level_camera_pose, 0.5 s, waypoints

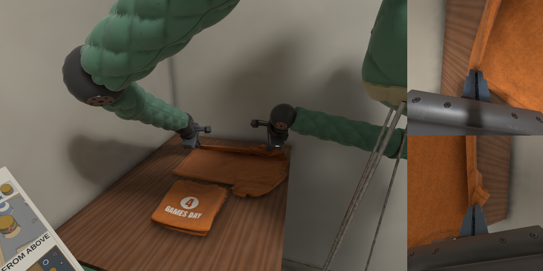R 254 429 905, -3 81 58, 10 -58 81, 3. L -45 465 1032, 24 74 63, -25 67 -69, 3. Base. Camera 501, -1 38 93, 100 4 0
R564607476497581558510442581003 L489616508524574563475567431003 B500500500

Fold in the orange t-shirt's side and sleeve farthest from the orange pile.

R562609471492579560491439579002 L488617506524573564475568431000
